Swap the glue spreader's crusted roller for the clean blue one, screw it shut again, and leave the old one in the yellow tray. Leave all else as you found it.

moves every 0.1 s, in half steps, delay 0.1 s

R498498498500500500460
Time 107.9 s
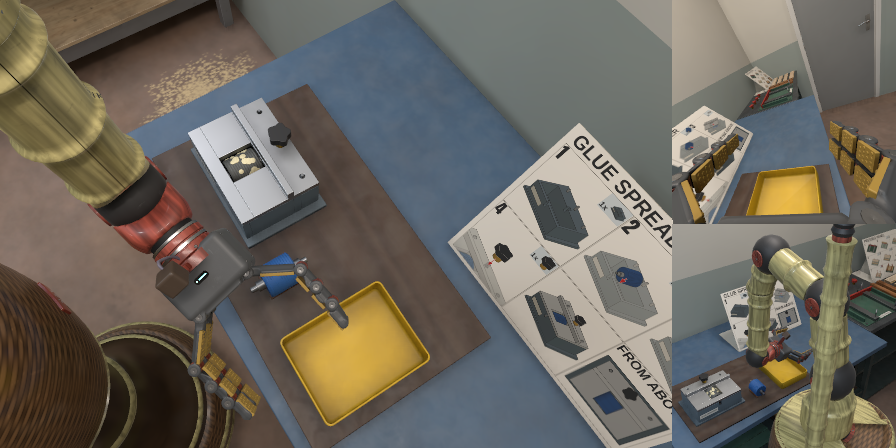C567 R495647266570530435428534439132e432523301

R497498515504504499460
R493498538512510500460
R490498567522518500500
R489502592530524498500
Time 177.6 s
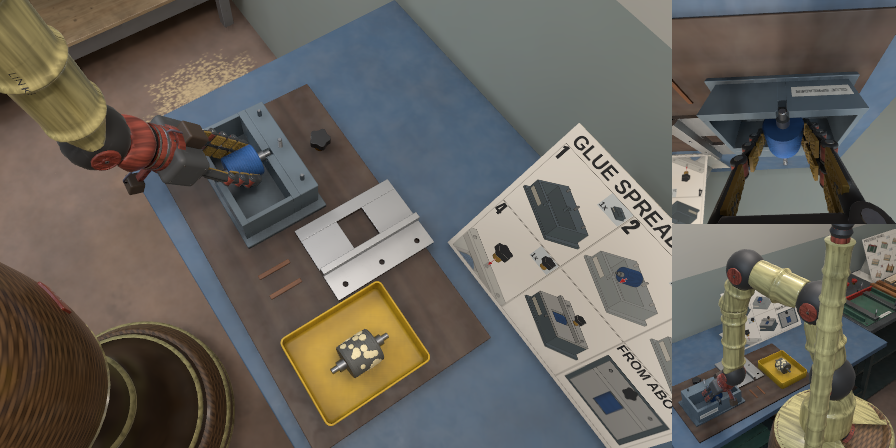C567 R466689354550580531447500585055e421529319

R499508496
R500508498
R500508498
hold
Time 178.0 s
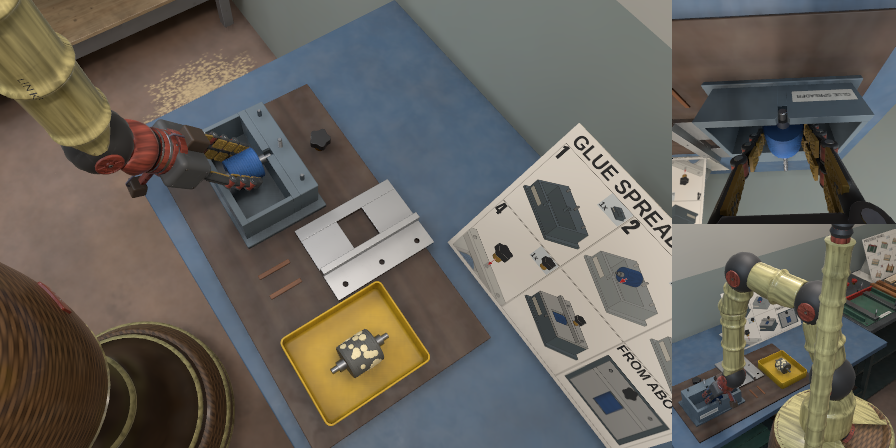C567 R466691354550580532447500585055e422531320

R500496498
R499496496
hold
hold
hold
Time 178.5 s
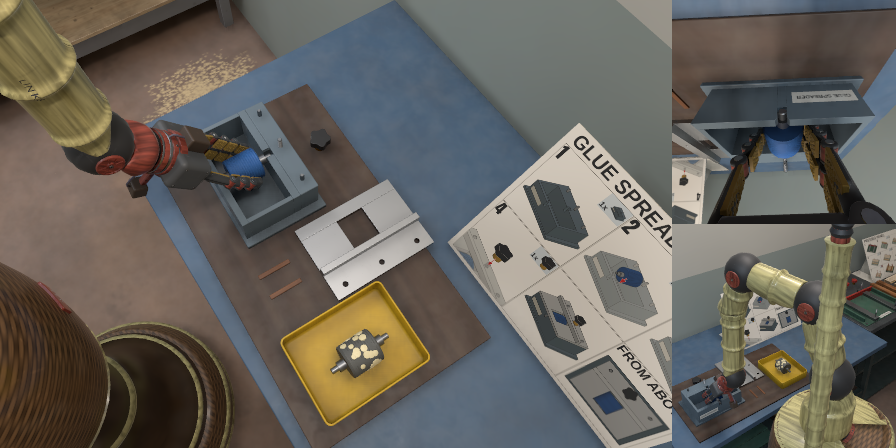C567 R466691354550580532447500584055e422532320

hold
R499496496500500500521
hold
hold
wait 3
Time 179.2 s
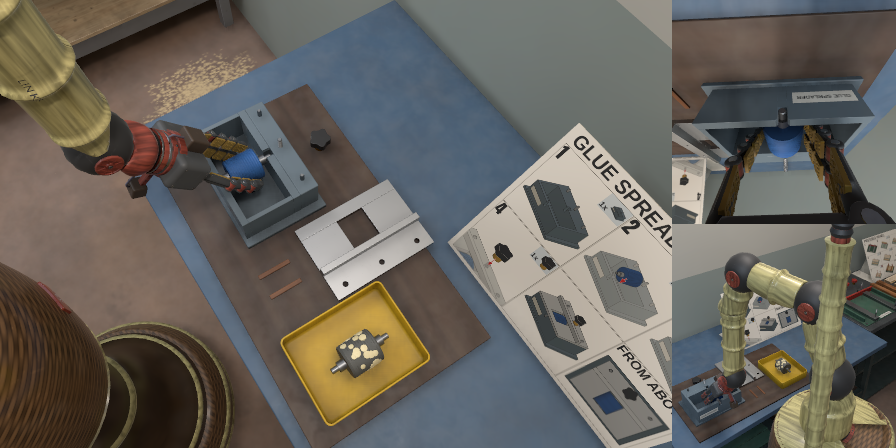C567 R466691354550580532446500584068e422532320

hold
hold
hold
R497478496
R495450493
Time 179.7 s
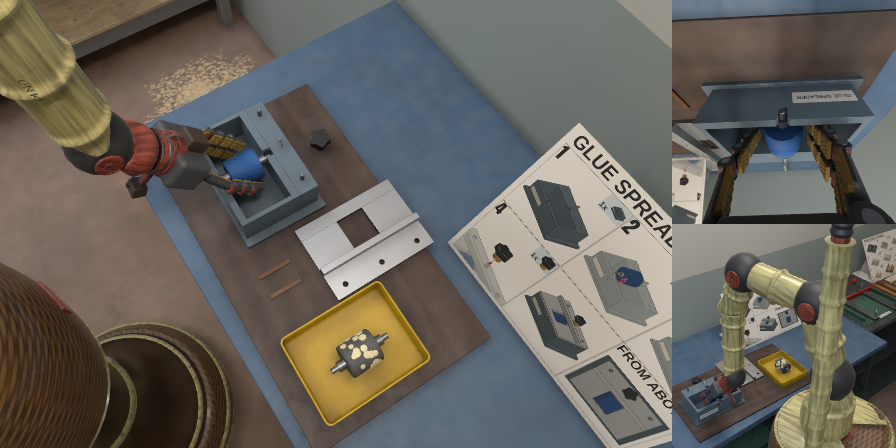C567 R466691354550580531447500584076e422532320

R494418489
R499400484498500502460
R532416474496500509460
R572448460489500518460
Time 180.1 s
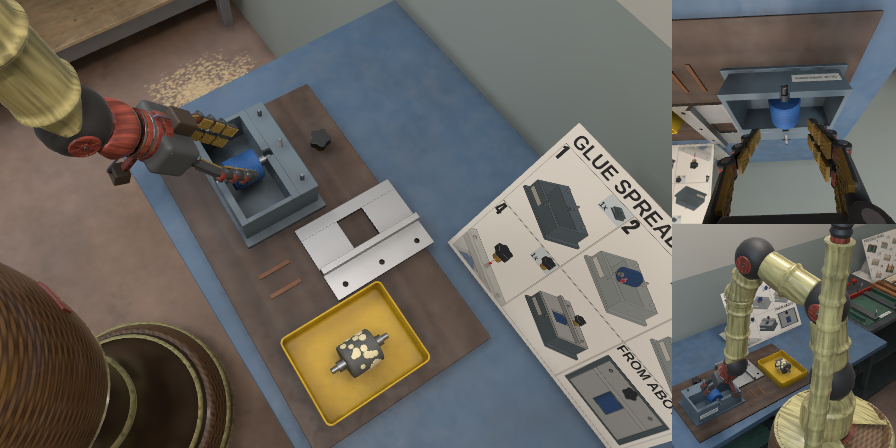C567 R465675352550581531446500584076e416519313

R601480450486500523500
R610492449484500525500
R604498448484502523460
R597496451486502521462
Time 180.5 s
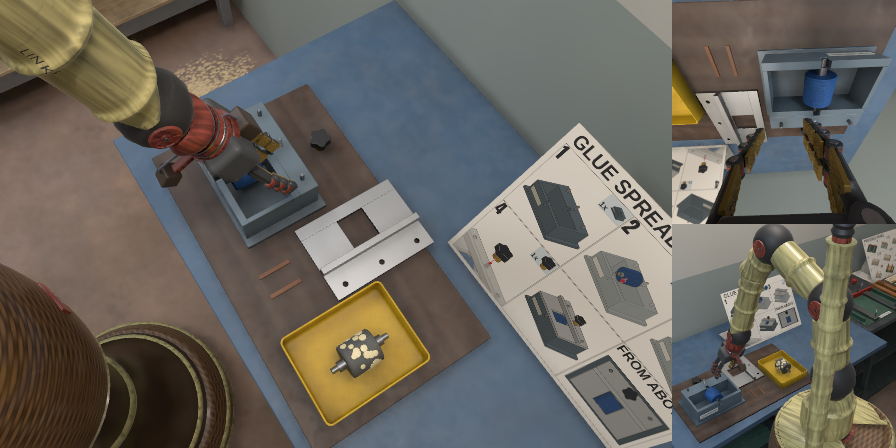C567 R485671343535591523446499584058e424512301

R595496451486500521500
R600498446486500521500
R603504442484500523500
R604510446482500524500
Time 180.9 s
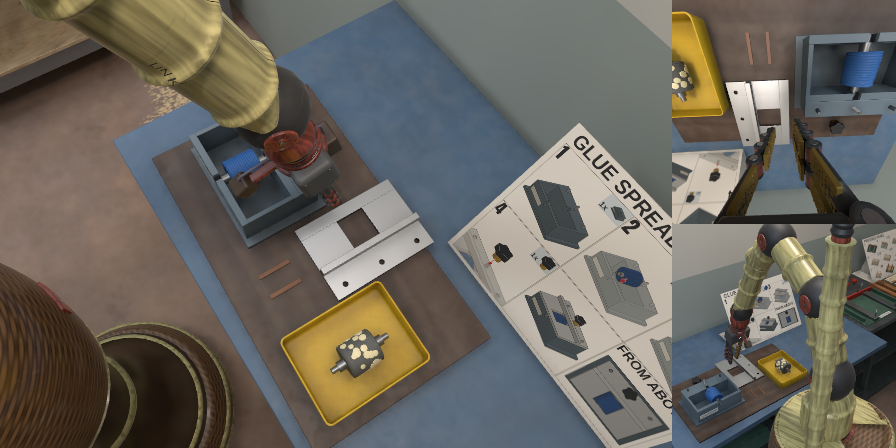C567 R505671333519597514446499584024e439514297

R587532455484500521500
R563564468485502517500
R533578481488502512500
R511568494493500507500
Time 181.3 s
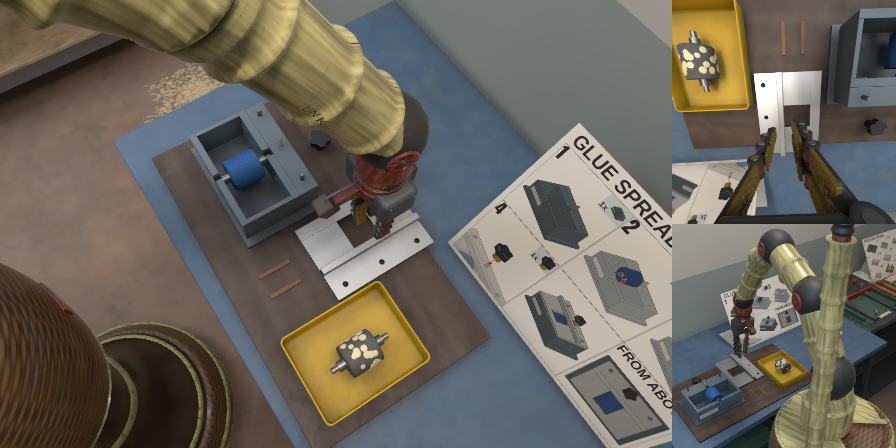C567 R522681324503600504446499584024e455527296

R498548498496500503500
R494530499498500500500
R496516499
R498508498
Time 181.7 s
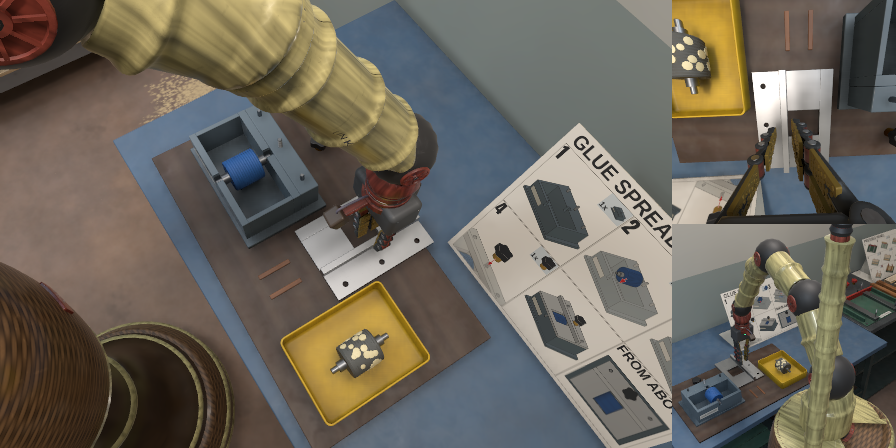C567 R522690324500600501446499584024e461538298

Re512508512
hold
hold
hold
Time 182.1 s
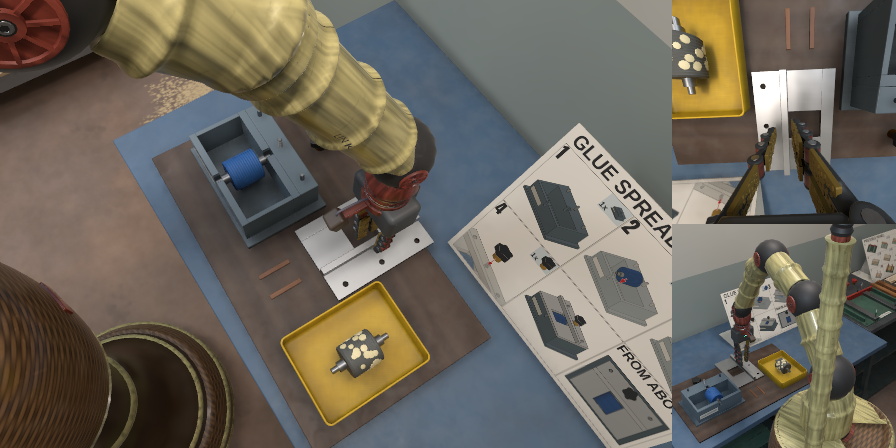C567 R522692324500600501446499584024e462538299

R496496501
hold
hold
R494496503
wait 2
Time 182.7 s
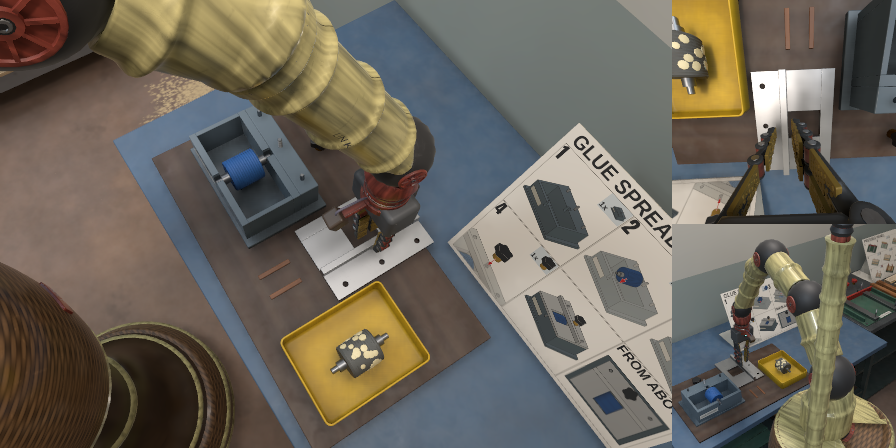C567 R522692324500600501446499584024e462538299

hold
R496510501498500500500
R496524501
R496532501
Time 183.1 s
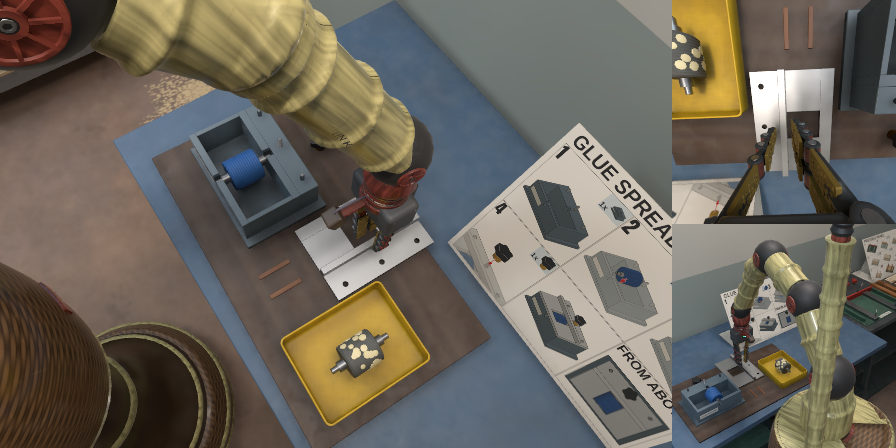C567 R522693325500600500446500584024e462539299

R498524502
R496512501500500500500
hold
hold
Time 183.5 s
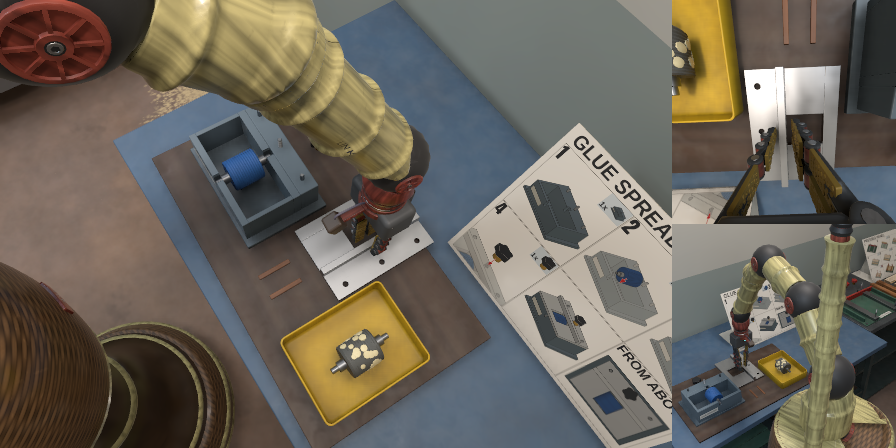C567 R522698325500600500446500584024e464543300

R496494499500500500476
hold
R498496500
hold
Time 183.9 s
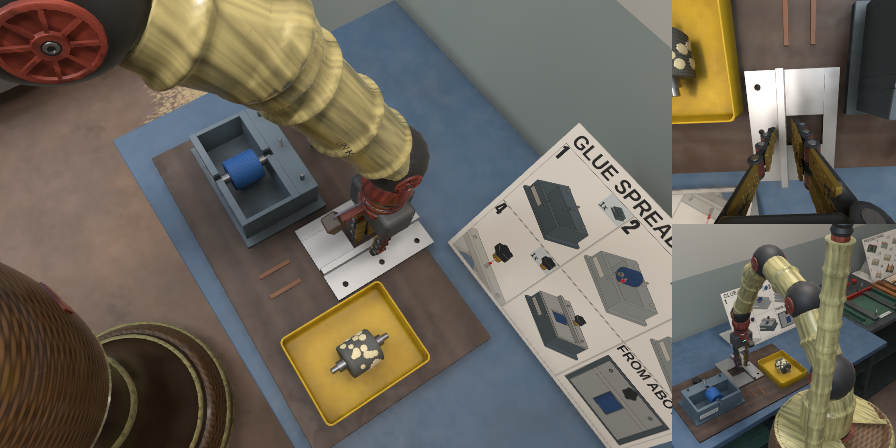C567 R522698325499600500446500584023e464543300

hold
hold
hold
hold
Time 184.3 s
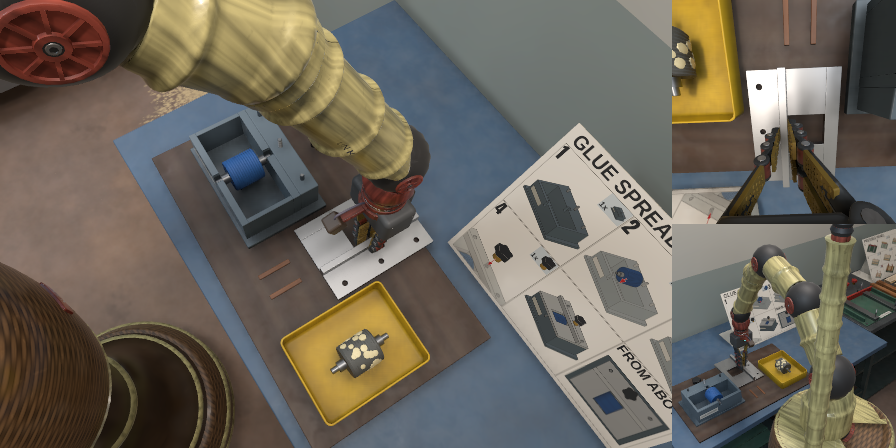C567 R522698325500600500446500584012e464543300

hold
hold
R496470501
R496440501
R500402502
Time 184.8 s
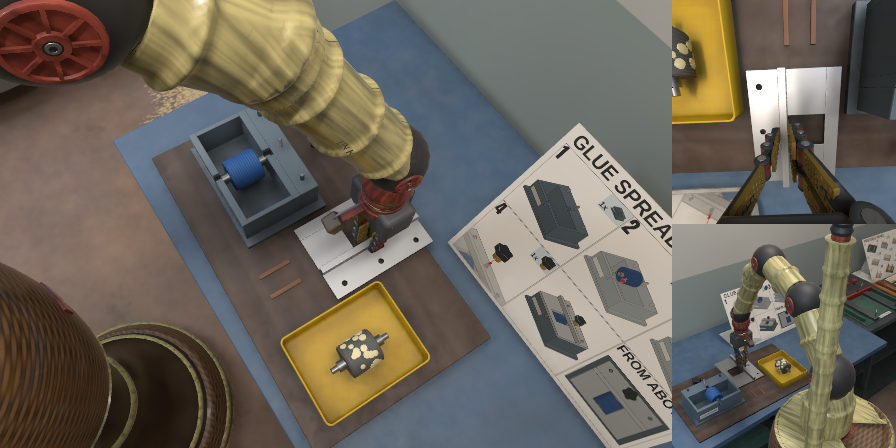C567 R521697325499600499446500584012e464542300

R496378501500498500500
R483380509500484500500
R470398522500470500500
R454436535500458500500
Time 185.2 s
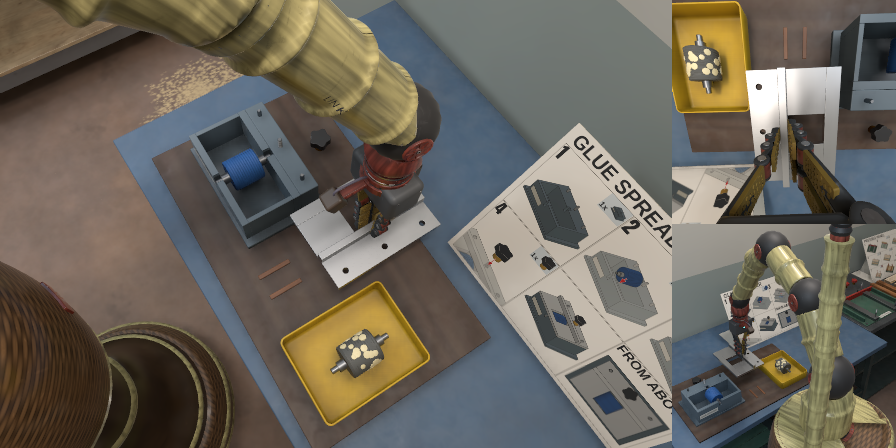C567 R521680325500600499445500583012e456528298

R447466541500452500500
R443488541500448500500
R445490541500448500500
R444490539502448502500
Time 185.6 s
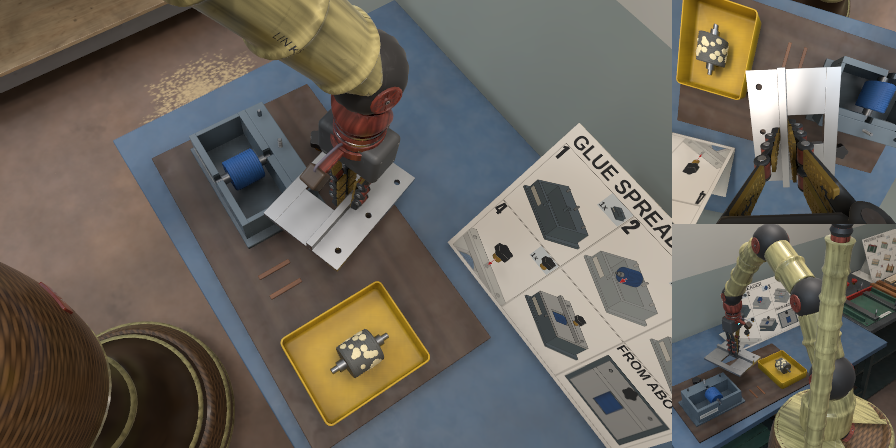C567 R510670333500600499419501559012e448521301

R442490539502448502500
R440492538500448502500
R442490539500448500500
R442492539500448500500
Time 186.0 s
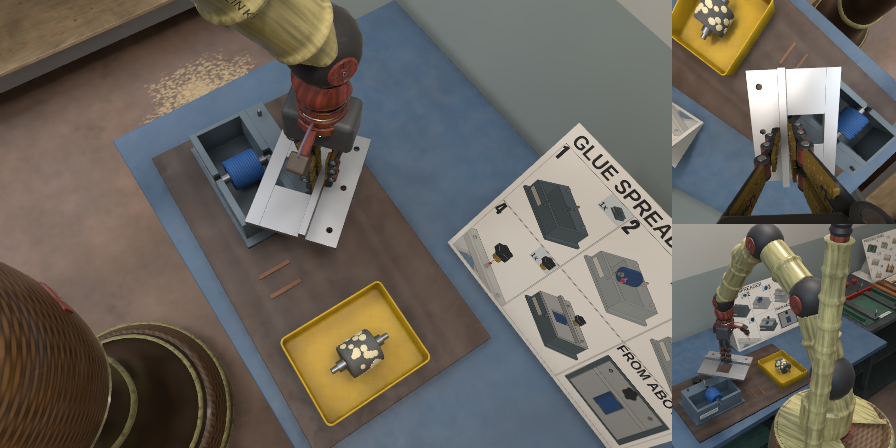C567 R500670340500600500404500529012e442518306

R442492539500450500500
R442492539500450502500
R442492539500448502500
R444492539500448502500
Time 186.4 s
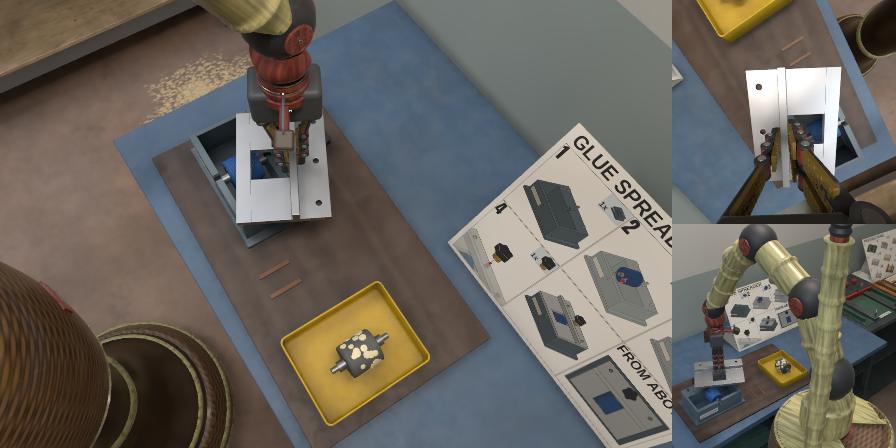C567 R488670350501600499401501487012e436516310

R446492537500450500500
R455496529500460500500
R465500521500470502500
R482504512500482502500
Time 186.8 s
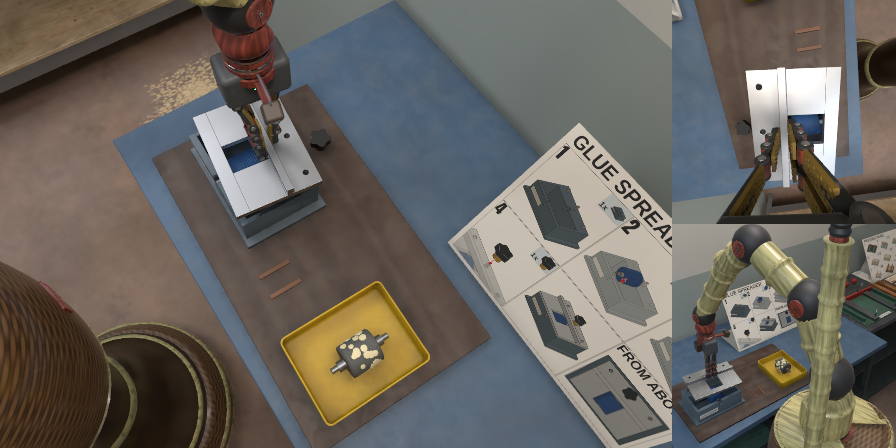C567 R477670358502600499411501453012e430515315

R494508503
R500508498
R499502496
R499496496
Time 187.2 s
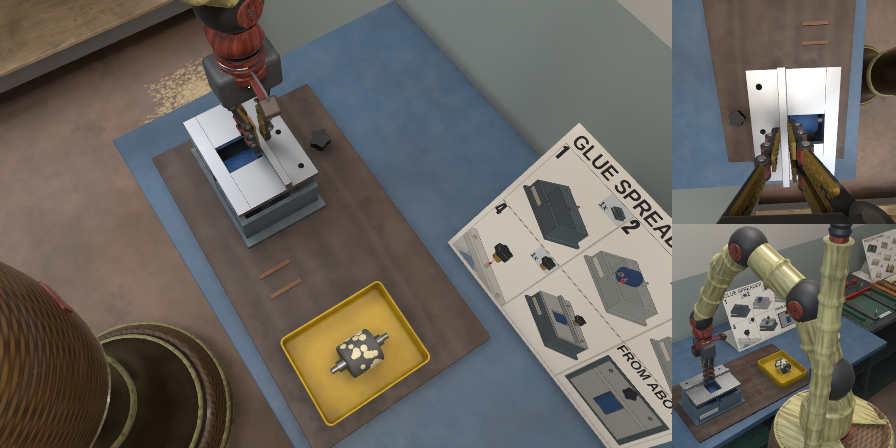C567 R475673360501600499416501447012e430517317

Re512504512
R498492498
hold
R500494498498500502500
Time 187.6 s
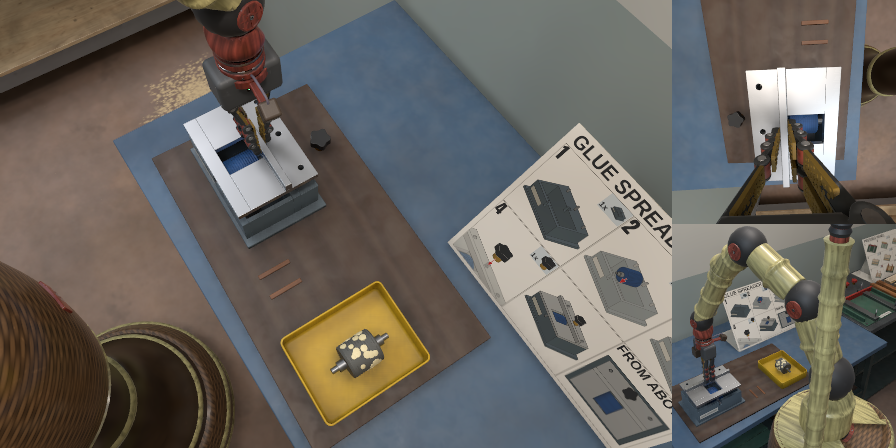C567 R474673359501600500415501447012e431517317

R499498496
R500502498499500504500
R502504498
R502504498501500504500
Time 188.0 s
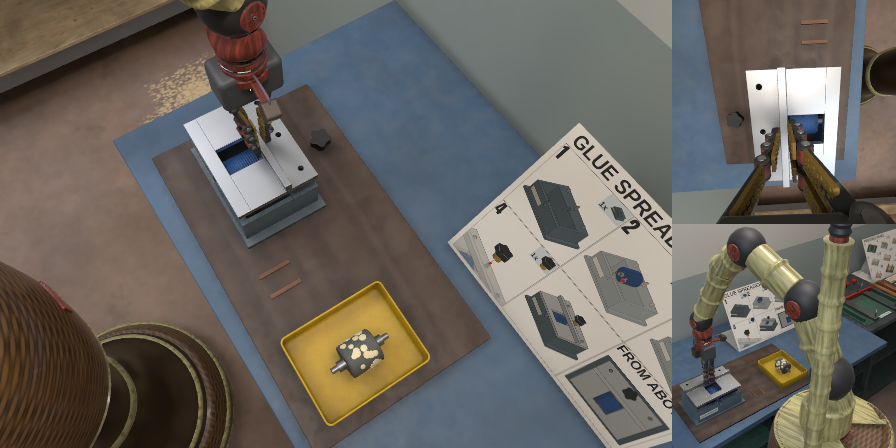C567 R474674360499600499415499447012e431518318

R502504498501500504500
R499504496
R500504498498500502500
R500504498
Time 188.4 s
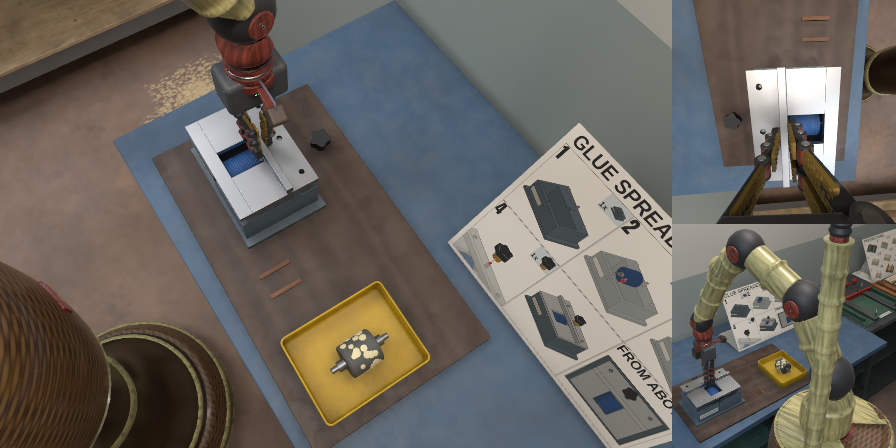C567 R475677360497600499416497446012e433520319

R500502498
R500502498
R499504496
R500506498
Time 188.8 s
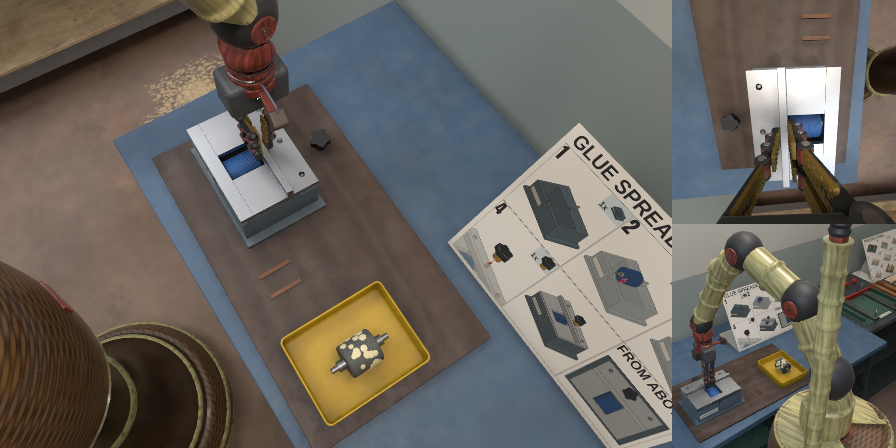C567 R475679360497600498416496447012e434522320

R500502498
hold
hold
hold
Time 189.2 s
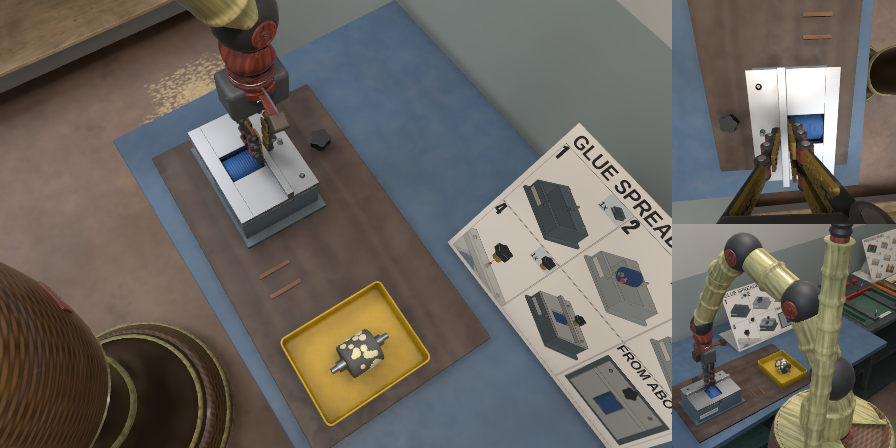C567 R475680360497600498416496447012e435523320

R498500498500500500512
hold
hold
hold
hold
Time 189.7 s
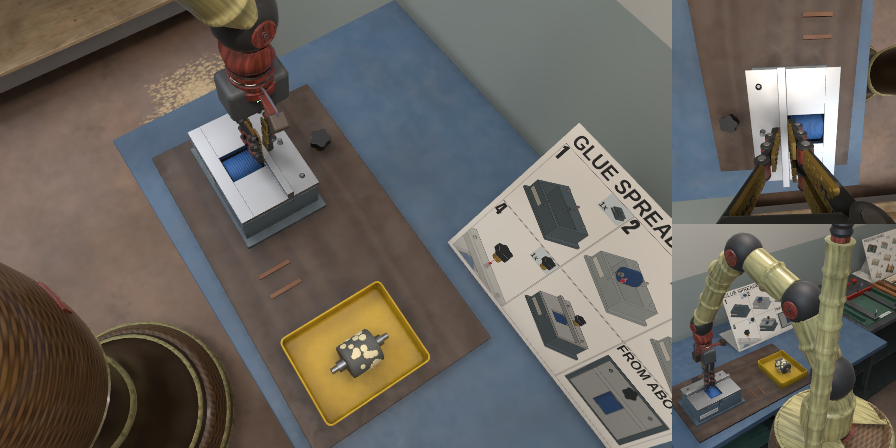C567 R475680360497600498416497447012e435523320

R499498496
hold
hold
R497492496
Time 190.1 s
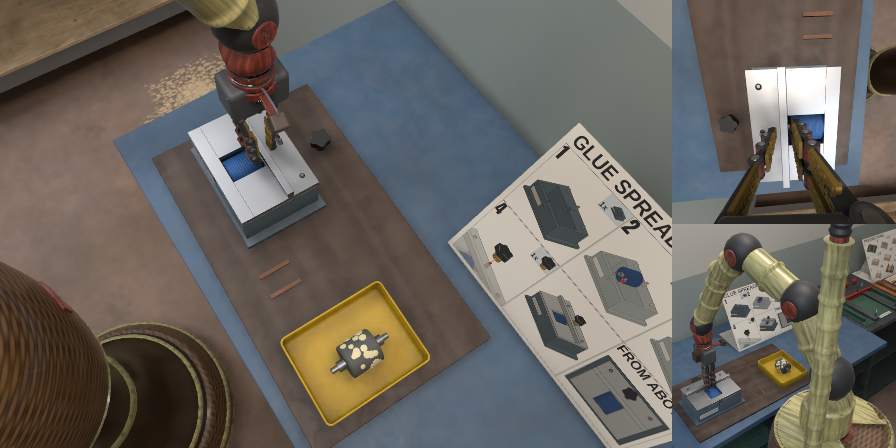C567 R475681360497600498416496447024e435523320

R500472498
R504450501500498500536
R527448515500486500500
R550462529500474500500
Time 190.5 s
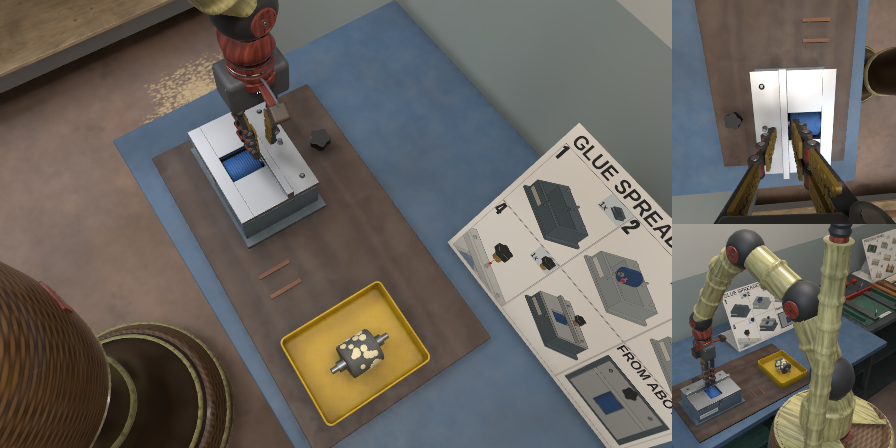C567 R476675360497600498416497445024e433520319

R571480543500464500500
R578492548500460500500
R576502547500460500500
R567510542502460498500
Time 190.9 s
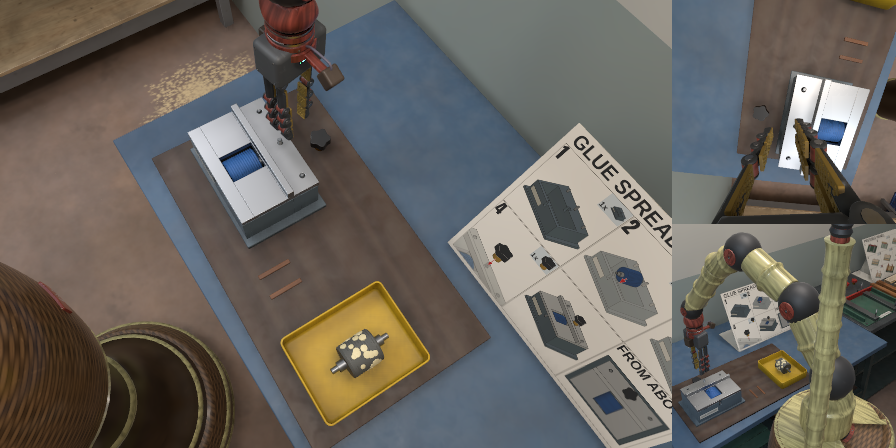C567 R490672369497600497433496426040e438524321

R548532529504460497500
R528554517504462497500
R511564506504468497500
R502558502504476497500
